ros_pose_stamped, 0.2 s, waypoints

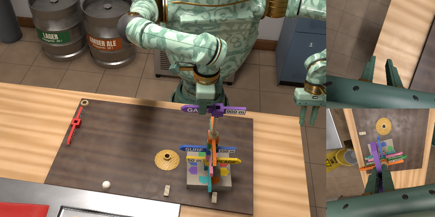R 581 -124 1125, 0 0 -100, -99 15 0, 9. L 491 280 916, 34 -5 -94, -14 -99 0, 24. Base. Camera 1270 -294 1890, -67 6 -74, 9 100 -1
right_pose: {position: {x: 0.5811, y: -0.1237, z: 1.1252}, orientation: {x: 0.653, y: -0.757, z: 0.001, w: 0.002}}
right_gripper: {position: 0.0088}
left_pose: {position: {x: 0.4914, y: 0.2797, z: 0.9164}, orientation: {x: 0.982, y: -0.071, z: 0.176, w: 0.011}}
left_gripper: {position: 0.0238}
base: {forward: 0.0000, left: 0.0000, turn_left: 0.000}

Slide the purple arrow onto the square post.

right_pose: {position: {x: 0.5808, y: -0.1236, z: 1.1186}, orientation: {x: 0.656, y: -0.754, z: -0.003, w: -0.001}}
right_gripper: {position: 0.0000}
left_pose: {position: {x: 0.4914, y: 0.2797, z: 0.9163}, orientation: {x: 0.982, y: -0.071, z: 0.176, w: 0.011}}
base: {forward: -0.0001, left: 0.0000, turn_left: 0.000}
